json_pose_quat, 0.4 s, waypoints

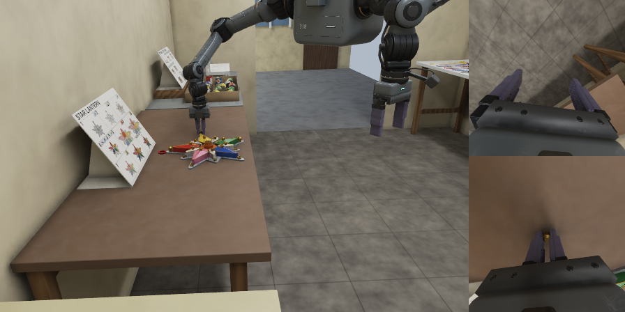R 365 -454 15, 0 -1 -100, -80 60 -1, 15. L 300 450 244, 0 0 -100, 100 0 0, 94. Base. Camera 1136 923 545, -53 -75 -39, -81 58 -4
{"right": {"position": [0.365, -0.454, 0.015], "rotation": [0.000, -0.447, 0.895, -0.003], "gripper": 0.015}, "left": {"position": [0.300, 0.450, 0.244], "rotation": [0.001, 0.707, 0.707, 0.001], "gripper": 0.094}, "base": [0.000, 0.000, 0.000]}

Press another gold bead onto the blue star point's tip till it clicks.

{"right": {"position": [0.366, -0.446, 0.066], "rotation": [-0.001, -0.455, 0.890, 0.000], "gripper": 0.000}}
